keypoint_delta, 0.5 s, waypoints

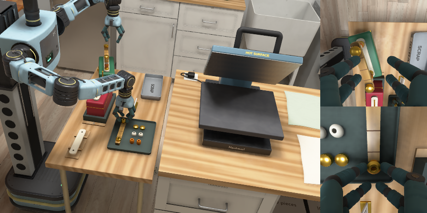R -84 1046 1236, 0 100 0, -99 0 12, 19, tips 18 -17 131, 19 18 131, -19 11 129, -19 -12 129. L -182 836 1638, 0 100 0, 99 0 -13, 44, tips 19 30 131, 19 -30 131, -19 -30 131, -19 30 131. Base. Camera 1090, 5 61 79, 100 -9 0

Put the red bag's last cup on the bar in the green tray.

R499512500486500502516500499t500505498i498491497m500500500r500500500 L500500500504500500495500501t500500500i500500500m500500500r500501500 B500500500
